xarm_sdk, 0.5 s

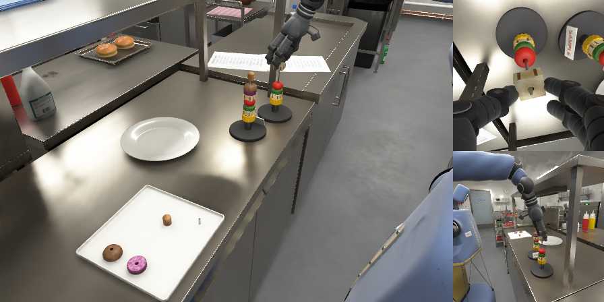R 789 -400 1092, 34 14 -93, -9 99 12, 33, tips 0 -24 179, 15 28 181, -15 35 178. Base. Camera 55 542 1552, 59 -55 -59, -68 -74 1
arm.set_servo_cartesian([789.3, -400.3, 1092.1, 172.9, 20.3, -177.1])
arm.set_gripper_position(185)
arm.move_thumb(0.0, -23.9, 179.4)
arm.move_index(15.2, 28.3, 181.2)
arm.move_middle(-15.2, 35.3, 178.3)
base.move(0.0, 0.0, 0.0)

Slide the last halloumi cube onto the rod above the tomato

arm.set_servo_cartesian([789.3, -400.7, 1037.6, 172.4, 20.5, -177.2])
arm.set_gripper_position(104)
arm.move_thumb(0.0, -20.3, 178.0)
arm.move_index(15.2, 22.0, 180.2)
arm.move_middle(-15.2, 35.0, 178.5)
